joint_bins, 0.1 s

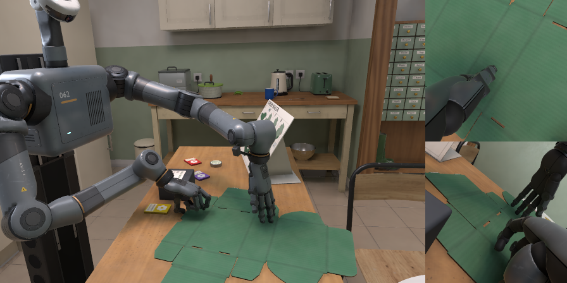R joints 19 21 -67 108 -17 -74 67, 450 63 8, 17 4 -99, 96 20 17, 34, tips 18 11 110, 27 79 110, 6 44 75, -13 40 67. L joints 67 28 -64 62 74 -90 26, 604 105 67, -63 23 -74, -70 23 67, 28, tips 58 -103 74, 33 -140 100, 6 -156 98, -22 -144 97. Torso joints 654. Base. Camera 829 -734 522, -34 89 -30, 94 35 -3

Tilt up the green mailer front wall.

130 127 132 131 136 122 123 83 128 128 128 128 128 128 128 128 128 128 128 128 128 128 128 128 128 128 128 68 128 128 128 128 128 128 128 128 128 128 128 128 128 128 128 128
